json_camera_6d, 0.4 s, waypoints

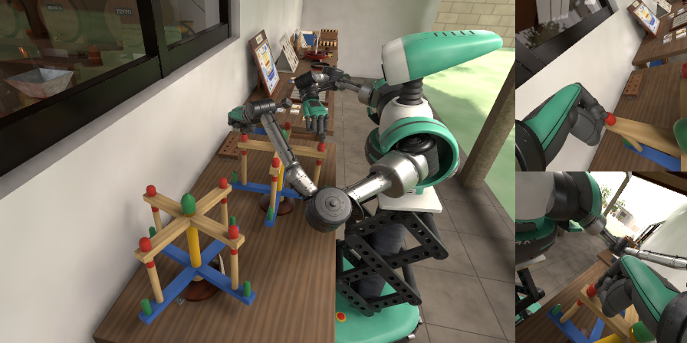R 214 -108 1008, 10 96 27, 11 26 -96, 0, tips 21 44 80, 18 48 125, 6 43 74, -10 40 66, -22 38 60. L -46 -140 1044, -11 60 79, 47 74 -49, 0, tips 21 -44 80, 18 -47 124, 6 -44 74, -10 -40 66, -22 -39 60. Base. Camera 774, 2 -83 -56
{"right": {"position": [0.214, -0.108, 1.008], "rotation": [0.989, -0.122, 0.081, 0.110, 0.256, -0.960], "gripper": 0.000, "thumb": [0.021, 0.044, 0.080], "index": [0.018, 0.048, 0.125], "middle": [0.006, 0.043, 0.074], "ring": [-0.010, 0.040, 0.066], "little": [-0.022, 0.038, 0.060]}, "left": {"position": [-0.046, -0.140, 1.044], "rotation": [0.878, -0.314, 0.361, 0.465, 0.737, -0.491], "gripper": 0.000, "thumb": [0.021, -0.044, 0.080], "index": [0.018, -0.047, 0.124], "middle": [0.006, -0.044, 0.074], "ring": [-0.010, -0.040, 0.066], "little": [-0.022, -0.039, 0.060]}, "base": [0.000, 0.000, 0.000]}

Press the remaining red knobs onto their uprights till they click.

{"right": {"position": [0.214, -0.100, 1.014], "rotation": [0.989, -0.121, 0.081, 0.110, 0.258, -0.960], "gripper": 0.000, "thumb": [0.021, 0.044, 0.081], "index": [0.017, 0.048, 0.124], "middle": [0.006, 0.043, 0.074], "ring": [-0.010, 0.040, 0.066], "little": [-0.023, 0.038, 0.061]}, "left": {"position": [-0.046, -0.131, 1.050], "rotation": [0.885, -0.309, 0.349, 0.454, 0.739, -0.497], "gripper": 0.000, "thumb": [0.021, -0.045, 0.080], "index": [0.017, -0.048, 0.124], "middle": [0.006, -0.044, 0.074], "ring": [-0.010, -0.040, 0.067], "little": [-0.022, -0.039, 0.061]}, "base": [0.000, 0.000, -0.001]}
